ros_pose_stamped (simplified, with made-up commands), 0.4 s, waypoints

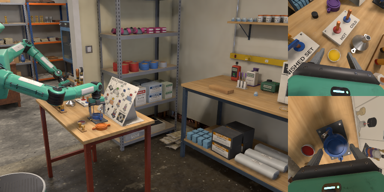R 714 -176 57, 0 2 -100, 100 7 0, 92. L 596 389 73, 44 -46 -77, -72 -69 -1, 77. Base. Camera 331 -2049 788, 36 88 -30, 93 -38 0
right_pose: {position: {x: 0.7138, y: -0.1763, z: 0.0570}, orientation: {x: -0.682, y: -0.731, z: -0.007, w: 0.005}}
right_gripper: {position: 0.0924}
left_pose: {position: {x: 0.5961, y: 0.3888, z: 0.0730}, orientation: {x: 0.864, y: -0.371, z: 0.314, w: 0.132}}
left_gripper: {position: 0.0770}
base: {forward: 0.0000, left: 0.0000, turn_left: 0.000}

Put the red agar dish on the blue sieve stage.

right_pose: {position: {x: 0.6970, y: -0.1911, z: 0.1270}, orientation: {x: -0.741, y: -0.666, z: -0.063, w: 0.055}}
right_gripper: {position: 0.0906}
left_pose: {position: {x: 0.5958, y: 0.3883, z: 0.0735}, orientation: {x: 0.864, y: -0.371, z: 0.314, w: 0.132}}
base: {forward: -0.0001, left: -0.0001, turn_left: 0.000}
